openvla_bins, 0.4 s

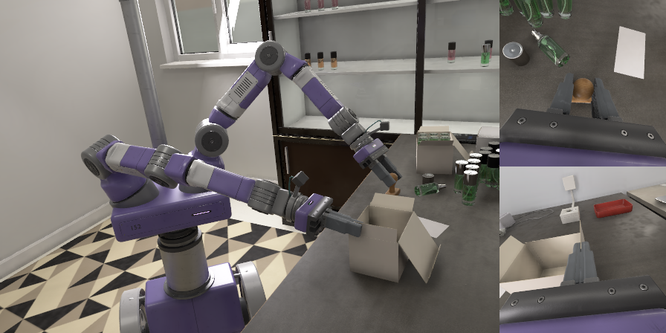R 225 131 868, 85 26 -47, -53 38 -76, 0. L 416 36 1191, 60 77 -21, -68 35 -64, 30. Camera 1331, -12 -92 -37

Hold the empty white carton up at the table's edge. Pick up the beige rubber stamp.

128 128 128 128 128 128 0 130 123 125 127 117 124 76
